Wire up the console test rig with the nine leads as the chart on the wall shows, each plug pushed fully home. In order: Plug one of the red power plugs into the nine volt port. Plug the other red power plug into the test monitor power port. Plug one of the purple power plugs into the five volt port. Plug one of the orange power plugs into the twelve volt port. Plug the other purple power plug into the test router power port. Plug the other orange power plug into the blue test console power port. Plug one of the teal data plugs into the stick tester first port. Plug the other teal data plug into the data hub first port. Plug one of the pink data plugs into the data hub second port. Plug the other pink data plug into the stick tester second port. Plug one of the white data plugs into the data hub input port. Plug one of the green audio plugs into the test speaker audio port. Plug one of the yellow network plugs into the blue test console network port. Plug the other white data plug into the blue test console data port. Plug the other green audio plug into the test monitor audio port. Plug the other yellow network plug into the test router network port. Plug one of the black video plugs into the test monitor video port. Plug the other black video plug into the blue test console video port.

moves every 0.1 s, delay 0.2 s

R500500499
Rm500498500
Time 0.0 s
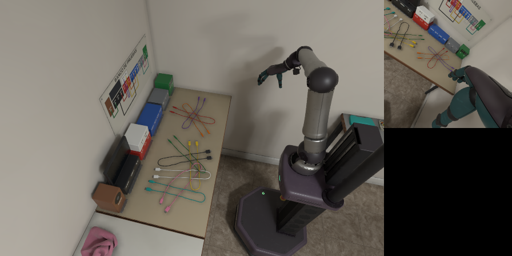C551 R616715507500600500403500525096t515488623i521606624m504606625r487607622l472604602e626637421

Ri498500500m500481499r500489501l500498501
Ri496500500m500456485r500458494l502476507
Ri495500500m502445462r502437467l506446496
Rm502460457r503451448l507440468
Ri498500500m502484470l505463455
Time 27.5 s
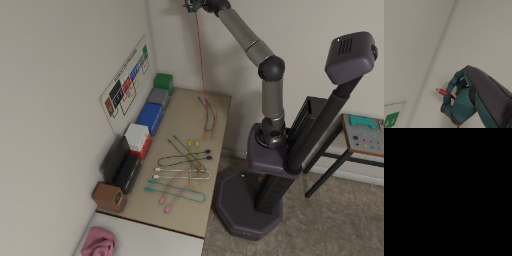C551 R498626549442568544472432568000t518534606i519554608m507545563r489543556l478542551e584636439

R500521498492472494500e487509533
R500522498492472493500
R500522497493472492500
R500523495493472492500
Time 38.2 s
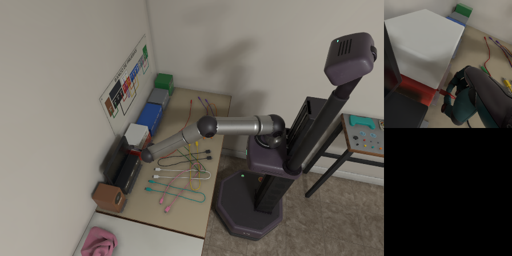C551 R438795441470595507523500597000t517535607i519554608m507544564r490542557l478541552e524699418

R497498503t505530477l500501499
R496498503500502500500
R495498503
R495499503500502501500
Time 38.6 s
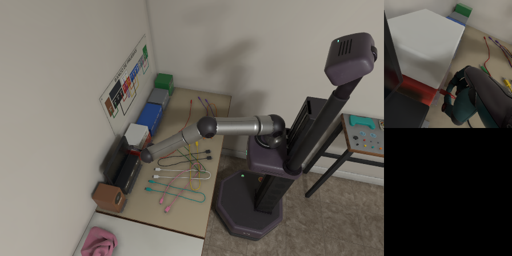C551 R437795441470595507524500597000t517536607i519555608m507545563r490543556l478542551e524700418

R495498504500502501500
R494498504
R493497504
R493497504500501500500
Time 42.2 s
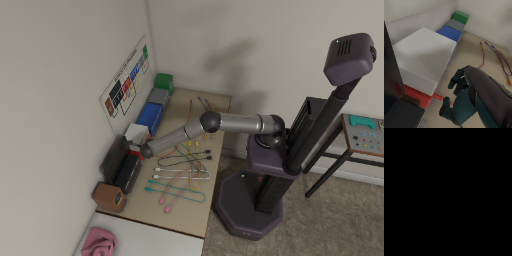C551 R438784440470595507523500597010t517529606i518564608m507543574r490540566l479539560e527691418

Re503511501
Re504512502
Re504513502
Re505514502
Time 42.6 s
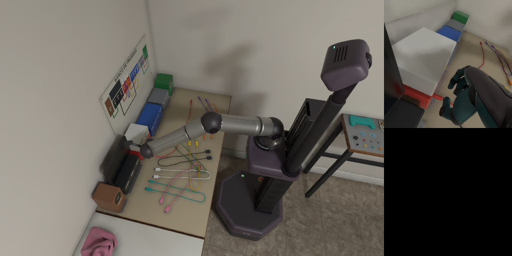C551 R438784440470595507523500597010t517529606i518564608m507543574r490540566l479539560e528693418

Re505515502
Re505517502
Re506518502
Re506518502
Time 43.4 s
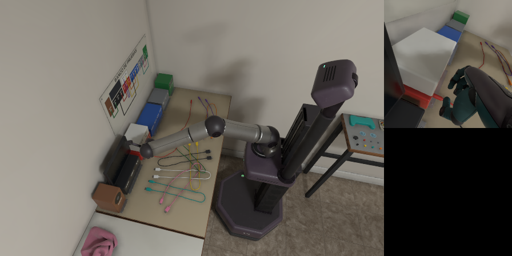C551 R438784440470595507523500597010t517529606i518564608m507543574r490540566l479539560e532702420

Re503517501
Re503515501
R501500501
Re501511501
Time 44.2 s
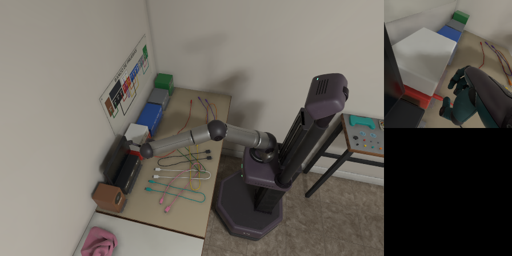C551 R438784440470595507523500597010t517529606i518564608m507543574r490540566l479539560e535710420

hold
R508500512500504500500
R516501526500509500500
R525501542500514501500
R530501552500517501500
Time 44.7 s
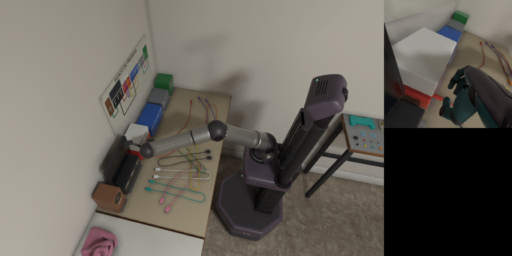C551 R439784440470595507523500597010t517529606i518564608m507543574r490540566l479539560e535710421

R534501557500519501500
R535501559500520501500
R536502560501521501500
R535502560501521500500
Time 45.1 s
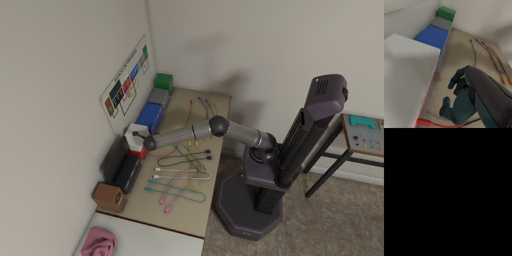C551 R447784455470595512539501592010t517529606i518564608m507543574r490540566l479539560e537706425

R535502560501521500500e502498524
R535501561501521500500
R536501561501521501500
R536501561501521501500
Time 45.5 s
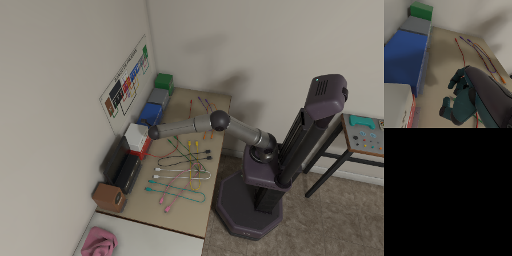C551 R458785475473594519559500581010t517529606i518564608m507543574r490540566l479539560e538703431

R535502560501521501500
R535502560500521500500
R535502560500520500500
R535502560501520500500
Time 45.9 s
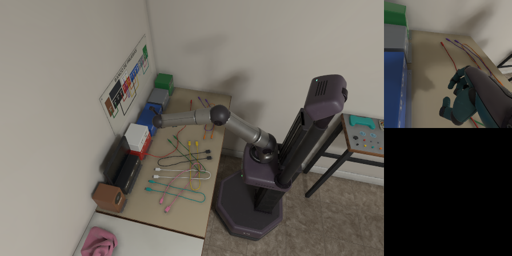C551 R469785495478594526576500565010t517529606i518564608m507543574r490540566l479539560e539703439

R535501560501520501500
R535501560501521501500e498512535
R536502561501521500500
R535502560501521500500
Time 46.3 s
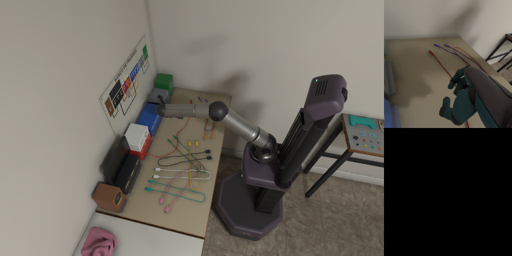C551 R480786514484594531589500546010t517529606i518564608m507543574r490540566l479539560e538705447

R535503560501521500500
R535504559501520500500
R534509558501520500500
R532514555501519500500
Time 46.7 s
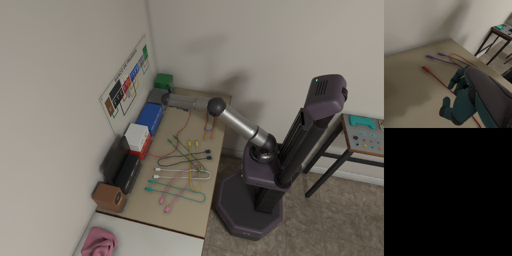C551 R491787534492593535597500524010t517529606i518564608m507543574r490540566l479539560e537711459

R525522544501516500500
R519527531501512500500
R511522517501507500500
hold
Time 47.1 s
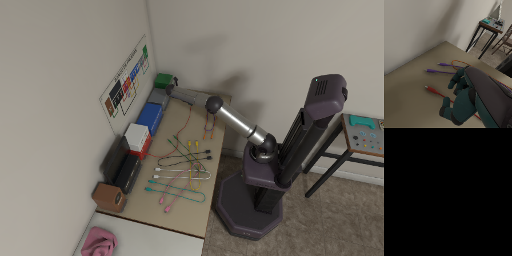C551 R501791552499593536600500502010t517529606i518564608m507543574r490540566l479539560e536721473

hold
hold
R501500499
hold
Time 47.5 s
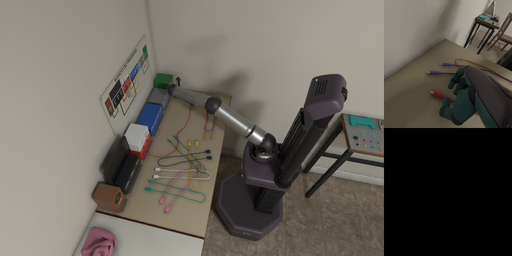C551 R503797557502593537600500496010t517529606i518564608m507543574r490540566l479539560e536727477

hold
hold
R501500498
hold
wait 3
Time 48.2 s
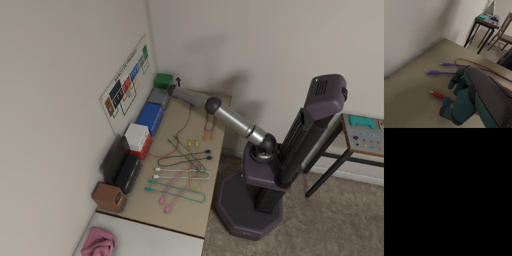C551 R503797556502593537600500496010t517529606i518564608m507543574r490540566l479539560e536727477

R502506506
R503513512500501499500
R503519514
R502519510
R501513505
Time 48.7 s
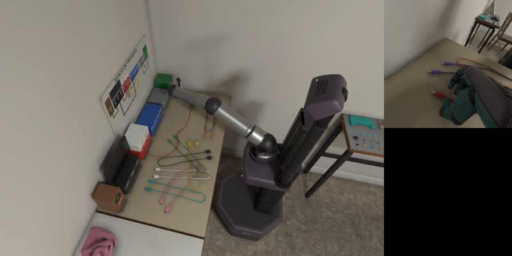C551 R504799558503593537600499496010t517529606i518564608m507543574r490540566l479539560e536729478

hold
hold
hold
hold
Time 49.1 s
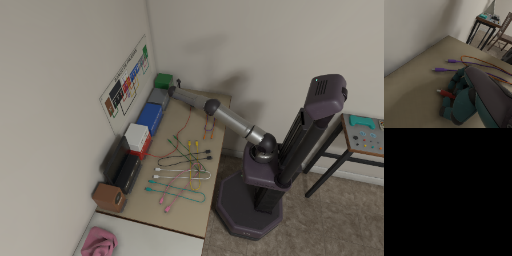C551 R504804560503593537600499495010t517529606i518564608m507543574r490540566l479539560e535734481

hold
R501500499
hold
R501501499
Rt500504500i500495500
hold
Rt500504500i500495500
Ri501495500
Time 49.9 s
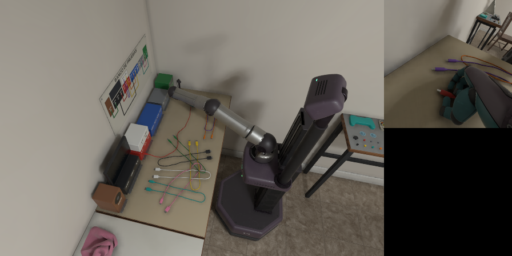C551 R504804560503593537600499495007t517531606i518562608m507543574r490540566l479539560e535734481

Rt500502500i501495500
Rt500498500i501495500
Rt500499500i500499499
Rt500503498i500497498m500500498r500500499l500500499
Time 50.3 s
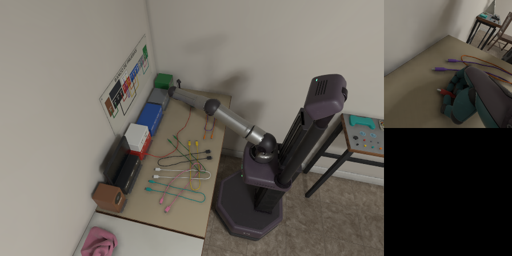C551 R504804560503593537600499495001t517534606i519556608m507543574r490540566l479539560e535734481

R501500500t501508497i501496497m500500497r500500497l501500497
Ri501495497m500500497
R501501499t501508497i501493497m500500497r500500497l501501497
Rm500500497r500500497l501500497
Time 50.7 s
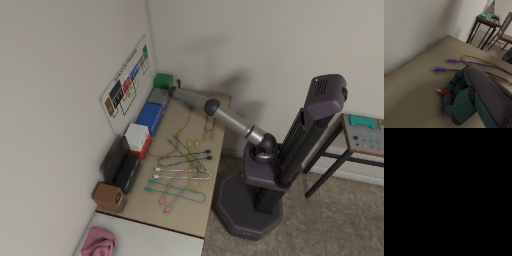C551 R504804560503593537600499495000t518535605i519555607m507543572r490540564l479539558e535734481

R501500499m500500497l500500498
Rm500500497r500500497l500500498
Rm500500497l500500498
Rm500500497r500501497l500501498
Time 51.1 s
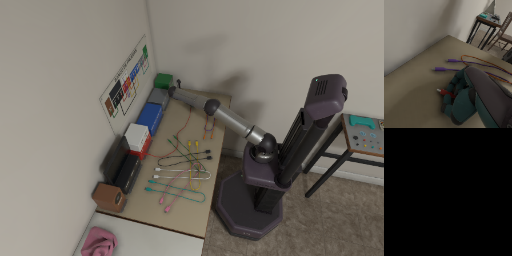C551 R504804560503593537600499495000t518535606i519555608m507544568r490540561l479539555e535734480

hold
Rm500501497r500501498l500501498
hold
hold
R500491498m500501499r500501499l500501499
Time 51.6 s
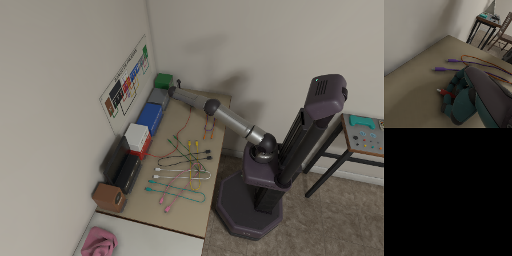C551 R504804560503593537600499495000t518535606i519555608m507544564r490541557l478541552e535734481

R499481496501499500500
R495469486501496500500
R491461475501492500500
R486462459500488500500
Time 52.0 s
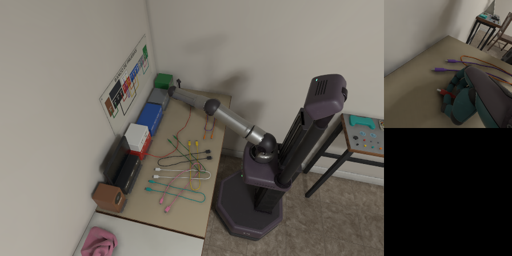C551 R504803560503593537600499495000t518535606i519555608m507545563r490542556l478542551e535733480

R482467448500485500500
R479477439500483500500
R477486435500482500500
R476493433500482500500
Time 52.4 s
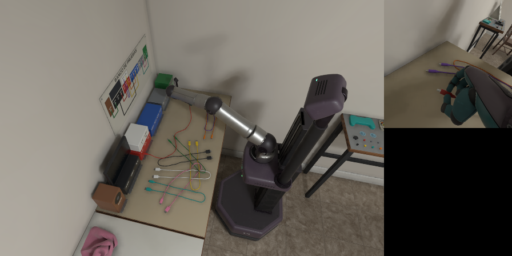C551 R501792552500593538600499504000t518535606i519555608m507545562r490542556l478542550e536719469

R476497433500482500500e507473458
R476498433499482500500
R477499433499482500500
R477499433499482500500
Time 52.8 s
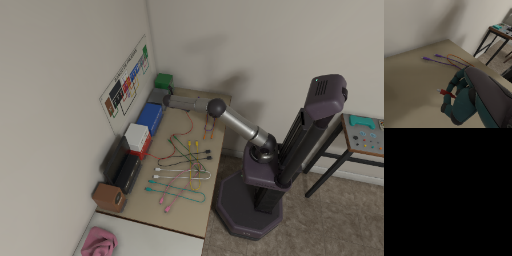C551 R492788528491592537596499526000t518535606i519555608m507545562r490542556l478542550e537708453

R477500432500482500500
R476499432500482500500
R476499433500482500500
R476499433499482500500e506493472
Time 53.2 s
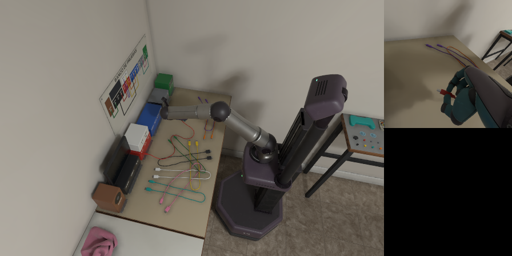C551 R484788507484593534589499545000t518535606i519555608m507545562r490542556l478542550e540702441

R476499433499482501500e506495474
R477500433499482501500e505497475
R476500434500482501500e504500475
R476500434500482500500e502501475
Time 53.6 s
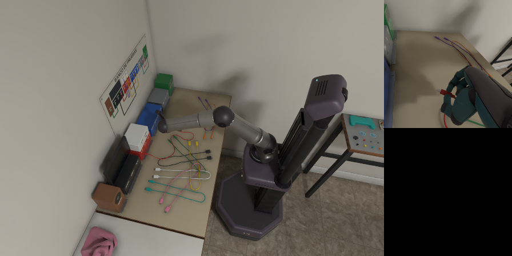C551 R476787485477593530578499562000t518535606i519555608m507545562r490542556l478542550e543699431

R476499434500482500500e501503476
R476499433500482500500e500505476
R476500433500482501500
R476500433499482501500
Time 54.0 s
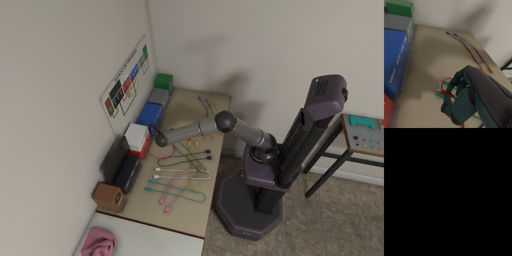C551 R467788463472593525564499577000t518535606i519555608m507545562r490542556l478542550e544699423

R476501434499482501500
R474503435499482500500
R471507438500482500500
R466515448500482500500
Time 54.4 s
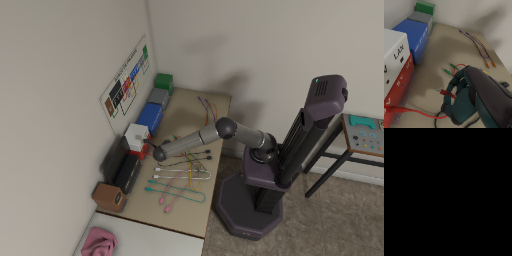C551 R460788443467593519550500587000t518535606i519555608m507545562r490542556l478542550e544701415

R461521460500484501500
R461520477499487501500
R464514491499492501500
R476507500
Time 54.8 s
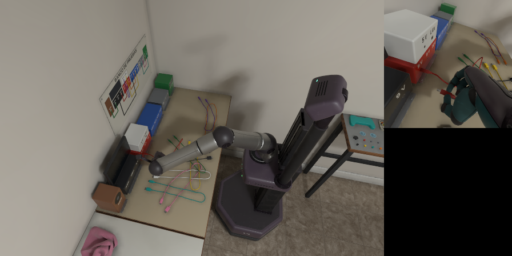C551 R449792422464593511529499596000t518535606i519555608m507545562r490542556l478542550e540709409

R488502503500498501500
hold
R500499501
hold
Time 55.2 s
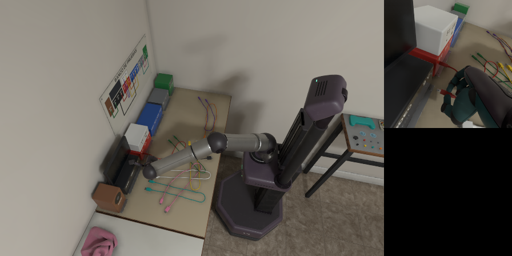C551 R439796420463593508523500597000t518535606i519555608m507545562r490542556l478542550e535717408

hold
R496499502500501499500
R491498503499501497500
R486499505499501496500
R485499505499501496500
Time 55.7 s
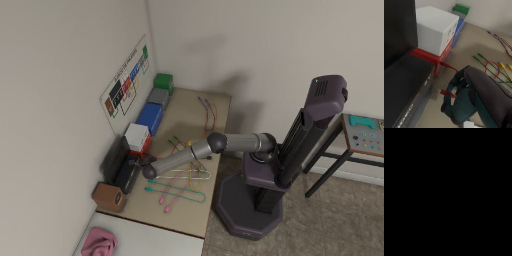C551 R438796420463592508522500597000t518535606i519555608m507545562r490542556l478542550e534718408

R488499505
R492499503
R496499502
R497499502
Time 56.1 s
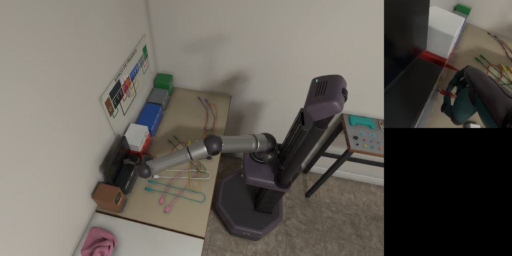C551 R434796421467594508524500597000t518535606i519555608m507545562r490542556l478542550e530725410

hold
hold
hold
hold
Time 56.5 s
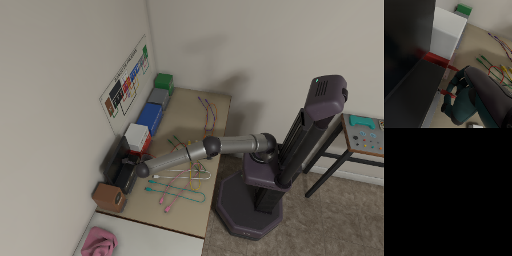C551 R433796421468594508524500597000t517535606i519555608m507545562r490542556l478542550e529728410

Rt502515492i503486491m500499502r499501501l501500501
Rt504524484i506478482l501499502
Rt505529478i507474476m500500501l500500501
R499498502500501500500
R498498503t505529477i507473475m500500499r500500499
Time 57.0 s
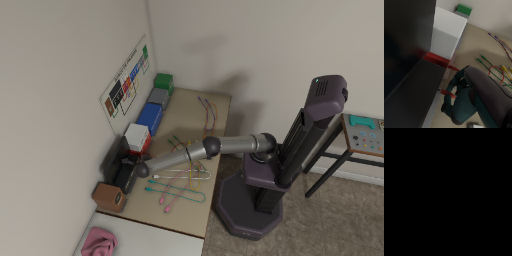C551 R432796421467594508524500597000t517536606i519555608m507544564r490543557l479541551e529728410

R498498503500502501500i507472475m500500499l500500499
R497498503
R496498504500502501500
R495498504
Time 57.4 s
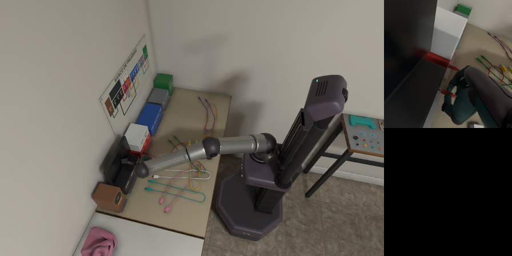C551 R432796421468594508524500597000t517537606i519556608m507545563r490543557l478542551e528729410

R495498505
R494497505500502500500
R494497505
R493498505
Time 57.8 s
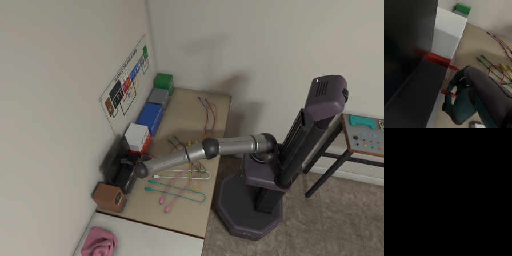C551 R431796421468594509526500597000t516537606i519556608m507545563r490543556l478542551e528731410

R494498505499502501500
R495498505
R494498505
R494498505500501501500
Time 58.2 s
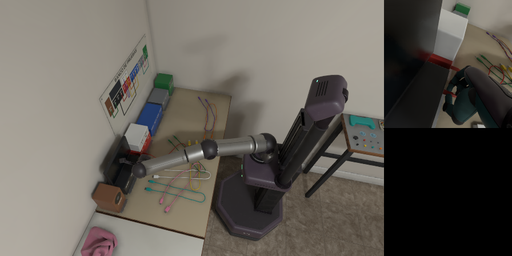C551 R430796422468594509527500596000t515538606i519556608m507545563r490543556l478542551e526735411

R495498505
hold
hold
R499499503500497500500
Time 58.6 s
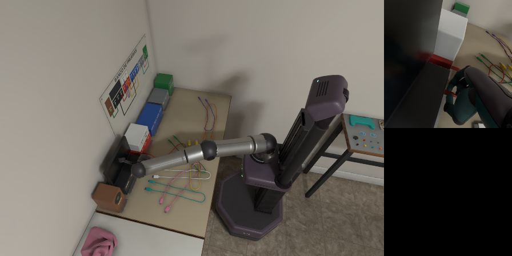C551 R429796421468594509529500596000t513538605i518557608m507545563r490543556l478542551e526738411

R501499501500495500500t507521485i506476482
R502499500500495500500t502508496i502491495
Rt500499500i500501500
R501499500500498500500t500497500i500503500
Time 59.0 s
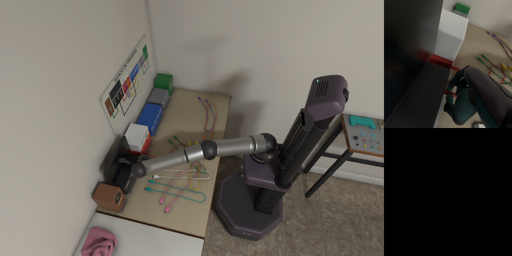C551 R430796422468594509527500596000t514538605i518556608m507545563r490543556l478542551e526735411

Rt500495500i499505500
Rt502492500i499508499m500499505r500499502l501498504
Rt503494501m500498507r500498506l500499503
Rt503497501i500503500m500498507r500500505l501498506
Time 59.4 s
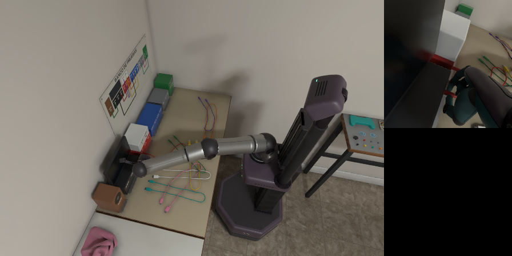C551 R429796422467594508524500597003t514535605i518559609m507545563r490543556l478542551e527733411

R503498501t502500501m499500506r500500503l501500503
R511490506i500499500r500500502l500500503
R520482513500502500500m500501503r500500502l500500502
R532479527500505501500r500500502l501499503e519448512
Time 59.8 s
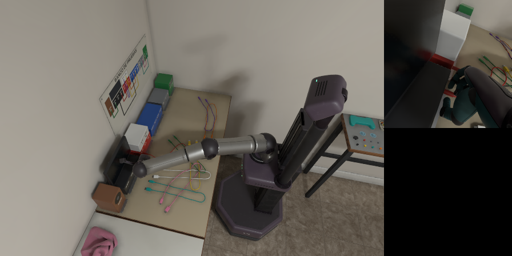C551 R430796421468594508524500597010t517529606i518565608m507543571r490542562l478539556e527732411

R540483541500508501500r500500502l501500501
R544490552500510500500l501500501
R545494556500511500500r500499501
R545497558500512500500r500499501
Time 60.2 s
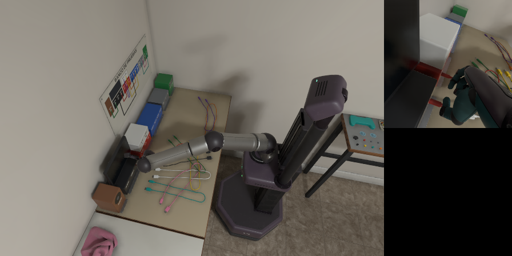C551 R437791428467594509528500596010t517529607i518565608m507544574r490541564l479539559e532718413

R545497559500512500500
R546498560500512500500
R545498559500512500500
R545498559501512500500e516478521
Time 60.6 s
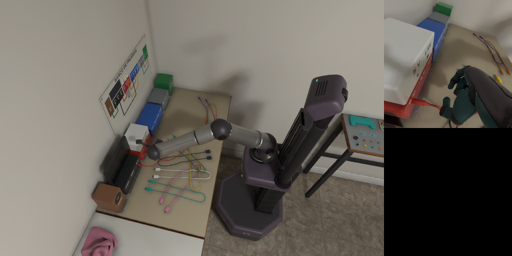C551 R451789447468594513539500592010t517530607i518565608m507544574r490540566l479539559e539705420

R545498558501512500500
R545498559501512500500
R545498559500512500500
R545498559500512500500
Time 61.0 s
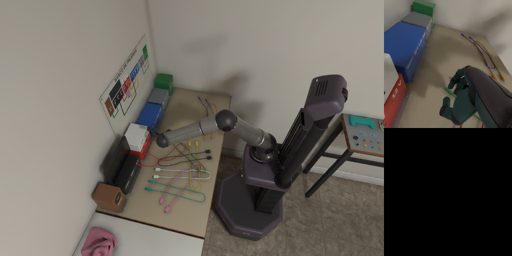C551 R465789466470594518551500586010t517530607i518565608m507544574r490540566l479539559e545697426

R545498559500512500500
R545498559500512500500
R544498558500512500500
R544498558500512500500e509493522
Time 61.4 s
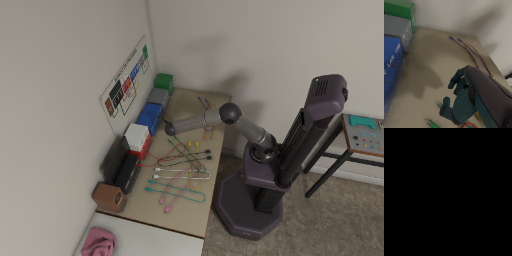C551 R479789485472594522562500579010t517530607i518565608m507544574r490540566l479539559e550692432

R544498559501512501500e508495523
R545498559501512501500
R545498559501512500500
R545498558500512500500
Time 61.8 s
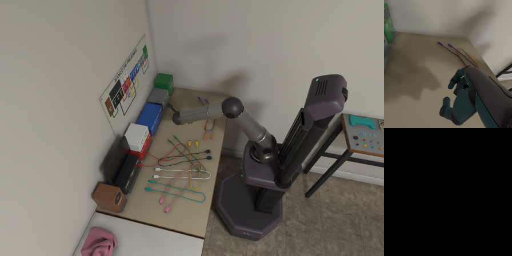C551 R493788504475593525572500570010t517529607i518565608m507544574r490540566l479539559e553689439

R544498558500512500500
R544499558501512500500
R544499558501511500500
R544499558501511500500e501506529
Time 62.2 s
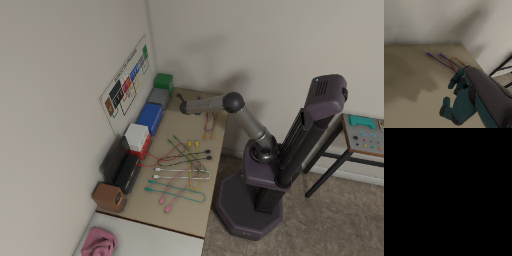C551 R507788523478593529580500560010t517529607i518565608m507544574r490540566l479539559e554689446

R544500558501512501500e501507532
R544505558501512501500
R541511554501511501500
R534520543500509500500
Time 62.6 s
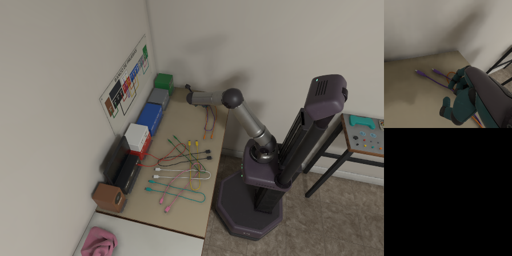C551 R521788542482593532587500549010t517529607i518565608m507544574r490540566l479539559e554691454

R524526531500507500500
R514522517
R507513508
hold
